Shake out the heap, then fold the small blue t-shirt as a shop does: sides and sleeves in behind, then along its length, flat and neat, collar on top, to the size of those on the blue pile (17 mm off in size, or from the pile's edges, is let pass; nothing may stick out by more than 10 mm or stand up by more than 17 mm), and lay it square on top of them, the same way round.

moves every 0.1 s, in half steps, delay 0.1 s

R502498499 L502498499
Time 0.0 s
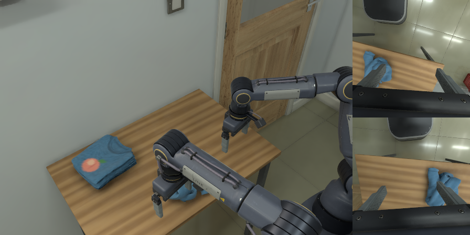C544 R548723448500600500432500427110e626657444 L494709379500600500432500427110e553654328

B504502500
B515508500
L499500502 B529515500
B541521501
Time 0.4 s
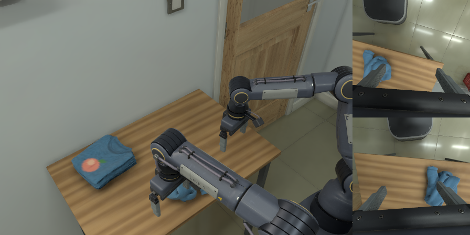C544 R542723450500600500432500427110e620657445 L489708380500600500432500427110e547654330

R498502501 B549524501
B548524501
B543522501
B532516500
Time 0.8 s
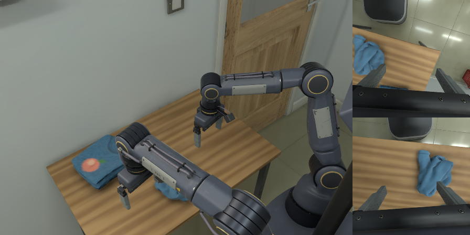C544 R522723456500600500432500427110e603657450 L468709386501600500432500427110e530654335

B519509500
hold
hold
hold
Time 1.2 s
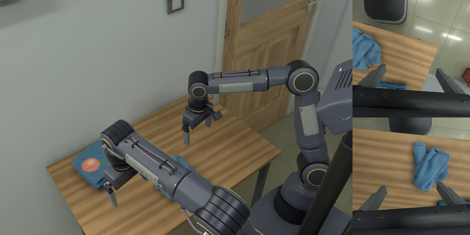C544 R516723457500600500432500427110e594657453 L462708388500600500432500427110e521654337

hold
hold
hold
hold
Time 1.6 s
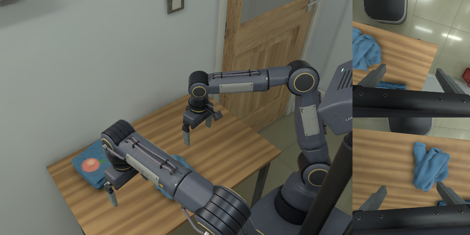C544 R515723457500600500432500427110e593657453 L462709388500600500432500427110e521654337

R488510505500500500460 L526516526501500502460
R473522509500500500460 L548532551505500505460
R466528511500500500460 L558540562507500506460
R464526511 L560540560507500506460
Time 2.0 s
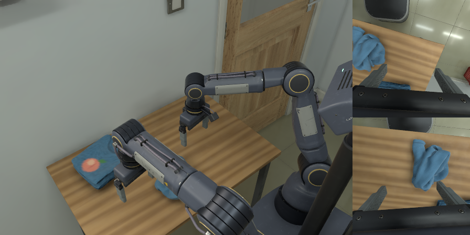C544 R511726459501600500432500427108e590658454 L468713395498600502432500427097e522654337

R464526511499500502460 L560540562507500506462
R466526511 L560538562507500506500
R466526511 L560540562505500505500
R466526511 L560540560505500505500
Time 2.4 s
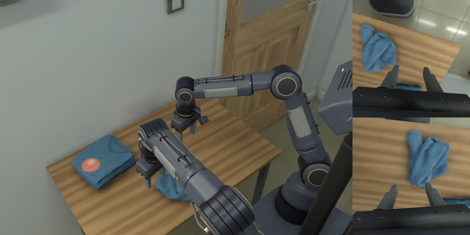C544 R503733461500600499432500427060e580663455 L481723409493600506432500427052e522654338

R466526511 L558540560507500506500
R466526511 L558538562507502506500
R466526511 L558538562507502506500
R466526511 L558538560507500506500
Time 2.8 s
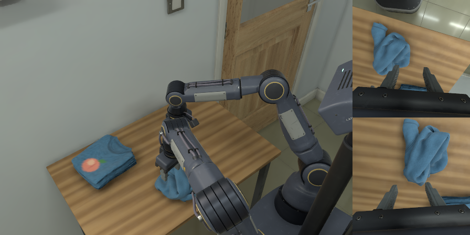C544 R496738463500600499432500427060e574667456 L492731421489599509432500427052e521654342

R466524509 L559538558507500506500
R466524509 L558538560507500506500
R466526511 L558540562507500506500
R466526511 L558540562505500505500
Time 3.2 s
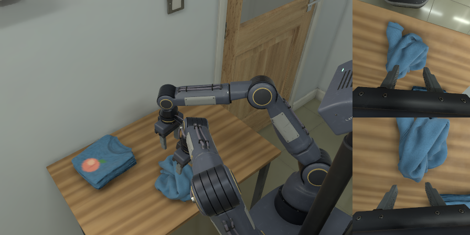C544 R488743466500600499432500427060e566673456 L504739433485598514432500427052e519654351

R466526511 L560540560505500505500
R468524510 L555536557507500506500
R480516505 L536522535
L513506512
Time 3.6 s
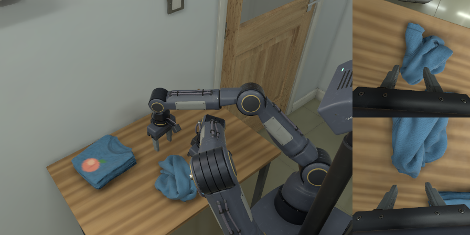C544 R481749468500600499432500427060e558681456 L515748446481597517432499427052e519655367

hold
hold
hold
hold
R502496501
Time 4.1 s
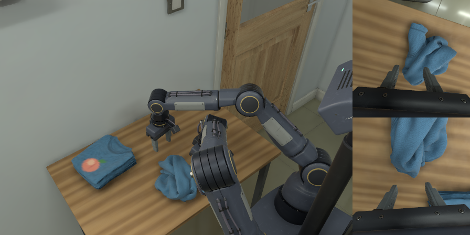C544 R481749468500600500432500427060e558681456 L515748446481597517432500427052e519655367

L502498499
hold
R502498499
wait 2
R501520498500500500492 L501520502500500500490
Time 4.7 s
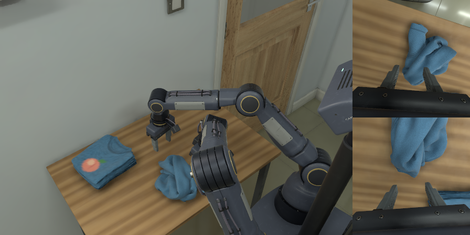C544 R481749468500600500432500427060e558681456 L516748446481597517432500427052e519655367

R501542498 L502540507
R501554498 L502550509
R499554498 L503548511
R499552496 L504548509
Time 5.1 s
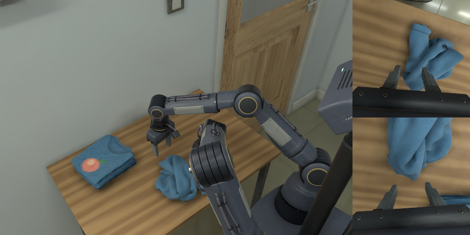C544 R480757468500600499432500427054e557683457 L516756448481597517432500427042e518656371

R499552496 L502550509
R501550498 L502548509
R501550498 L502548509
R500538500 L502538507
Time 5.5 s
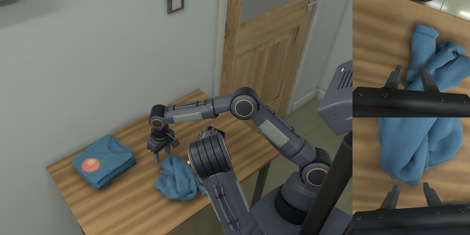C544 R480770468500600500432500427052e554687458 L516768450481597517432500427042e518660381

R501526498 L501526504
R502518499 L499518502
R502516499 L500518500
R502516499 L500520500
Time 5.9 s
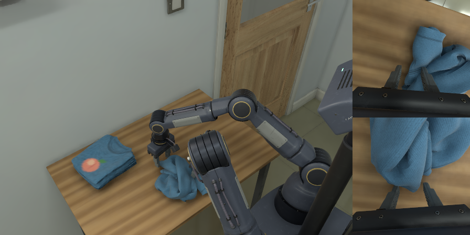C544 R480774468500600500432500427052e553688458 L515772451481597517432500427042e518661384

R501516498 L500520500
R501510498
L500504500
hold
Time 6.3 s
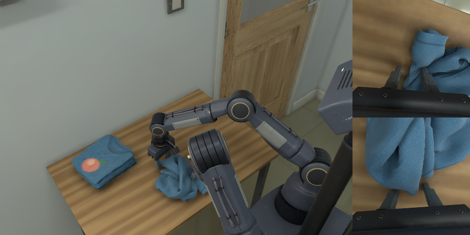C544 R480777467500600500432500427052e552690459 L515775451481597517432499427042e518662387

hold
R500500500500500500497 L500500500501500498497
R500502500 L500498500501500498496
R502502499
R502502499502500501496
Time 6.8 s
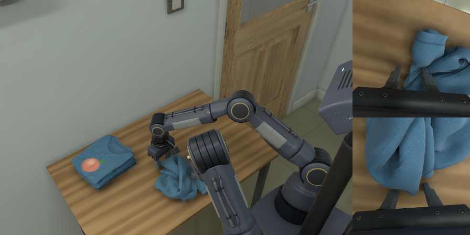C544 R480777468500600500432500427050e552690459 L515774451481597517432500427038e518662386

R501502498500500500497 L502500501502500501497
hold
R502502499499500502497 L502500499500502500497
hold
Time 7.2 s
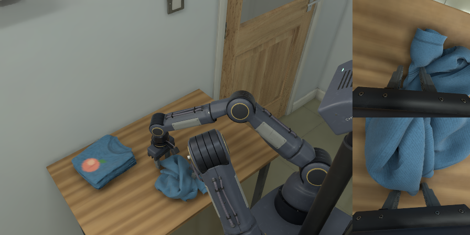C544 R480777468501600500432500427044e552690458 L515774451481597518432500427032e518662386

R501502498500500500497 L500500500500500500497
hold
R501502498500500500497 L502500501500500500497
hold
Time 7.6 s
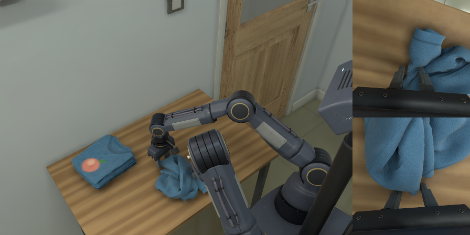C544 R480777468500600500432501427038e552690458 L515774451481597517432499427027e518662387

R502502499499500502497 L502500499502500499497
hold
R502502499498500499497 L500500500500500500497
hold
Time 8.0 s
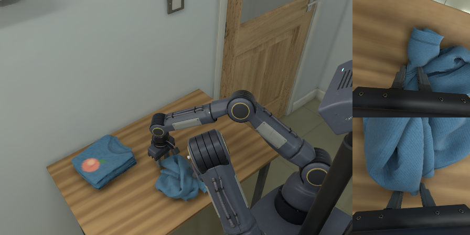C544 R480777468500600501432500427035e552690458 L515774451481597518432500427024e518662386

R501502498500500500497 L502500501500500500497
hold
R501502498499500502497 L502500499500500500497
hold
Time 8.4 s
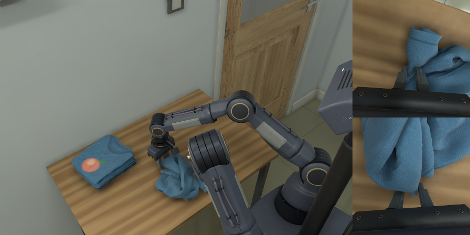C544 R480777468500600501432501427026e552690458 L515774451481597517432500427015e518662386

R502502499500500500497 L502500499500500500497
hold
R501502498498500499497 L500500500501500498497
hold
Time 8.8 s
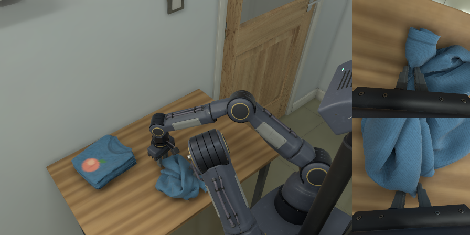C544 R480777468500600501432501427023e552690458 L515775451481597517432499427012e518662386

R502502499499500502497 L500500500500500500497
hold
R502502499500500500497
hold
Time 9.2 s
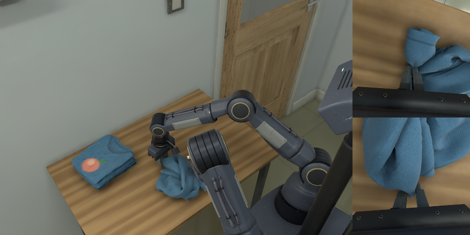C544 R480777468500600500431500427018e553690459 L515775451481597517432500427003e518662386

R501502496500500500497
hold
R501502498500500500497
hold
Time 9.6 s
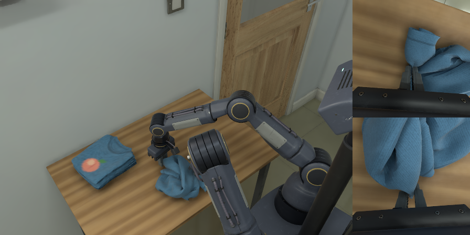C544 R480777468500600500431500427012e552690458 L515775451481597517432500427003e518662386

R502502499500500500497
hold
hold
hold
hold
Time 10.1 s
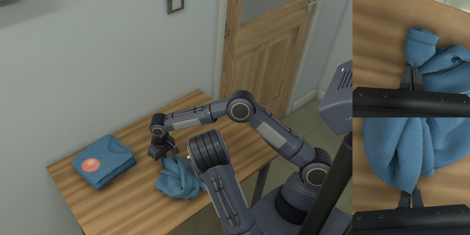C544 R480777468500600500431500427004e552690458 L515775451481597517432500427003e518662386

R502500499500498500504 L502500499500500500497
hold
hold
L500500500502500501504
hold
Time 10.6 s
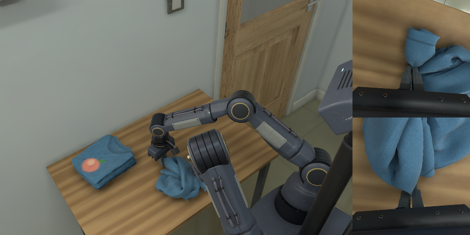C544 R480777468500600500432500427004e552690458 L515775451481597518432500427002e518662386

L502500499500500500504
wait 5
R501498498 L500498500
R501490498e500494506 L500490500e492492500
R501476498e500482506 L501476498e492480500
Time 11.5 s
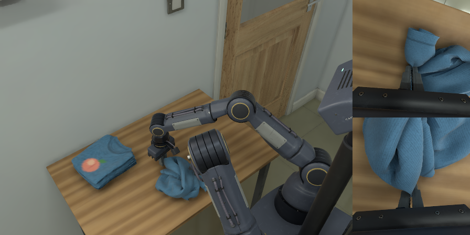C544 R480777467500600500432501427004e552689459 L515774451481597517432500427002e517662386

R502462501e501466504 L502464499e496466501
R502454501e500460500 L502456499e498460499
R502444501e502454501 L502444501e499454496
R501446498e500456500 L502446501e499456496
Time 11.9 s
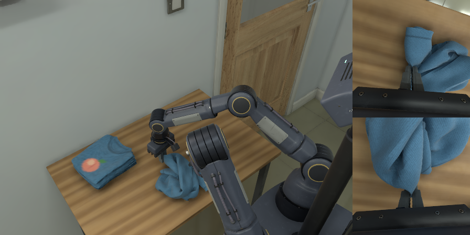C544 R480769468500600500432500427004e553681459 L515766451481597518432500427002e517653385

R501452498e500458500 L501452498e498458499
R501456498e498460499 L501458498e499458502
R502458501e498462501 L501458498e499460502
R502458501e498460501 L502458501e499460504
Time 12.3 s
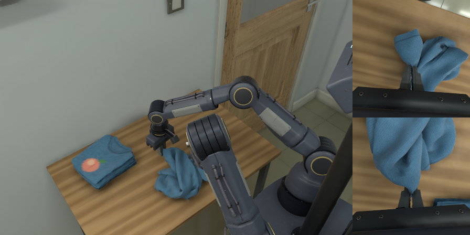C544 R480759467500600500432500427004e553671459 L515756451481597518432500427002e517644385

R502458499e498460501 L502458501e499460504
R502456499e498460499 L502456499e499458502
R502456499e498460499 L502456499e498458499
R502456499e498460501 L501458498e498460501
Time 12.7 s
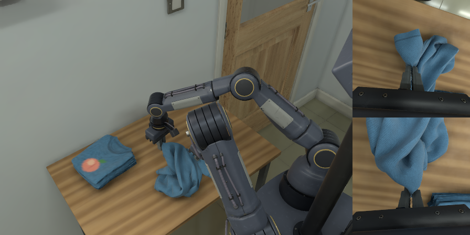C544 R480750468500600500432500427004e553662459 L515747451481597518432500427002e517635385

R501458498e498462501 L501458498e499460504
R500456500e498460501 L501456498e499458502
R502456499e498460501 L502456499e499458502
R502456499e499460502 L502456501e499458502
